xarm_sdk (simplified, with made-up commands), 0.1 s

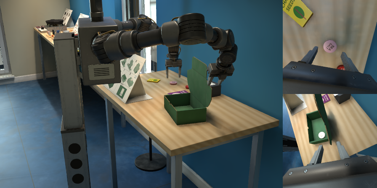R 580 -204 243, -3 57 -82, 100 1 -3, 44. L 581 533 60, 0 0 -100, 100 -6 0, 76. Base. Camera -18 -1619 739, 16 93 -34, 98 -18 -3
right.set_servo_cartesian([580.3, -203.8, 243.2, -177.8, -34.9, 89.5])
right.set_gripper_position(340)
left.set_servo_cartesian([580.8, 533.0, 60.5, -179.8, 0.0, 86.6])
left.set_gripper_position(588)
base.move(0.0, 0.0, 0.0)

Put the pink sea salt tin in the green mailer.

right.set_servo_cartesian([580.2, -203.9, 243.3, -177.7, -34.9, 89.5])
left.set_servo_cartesian([580.4, 533.5, 28.1, -180.0, -0.1, 86.6])
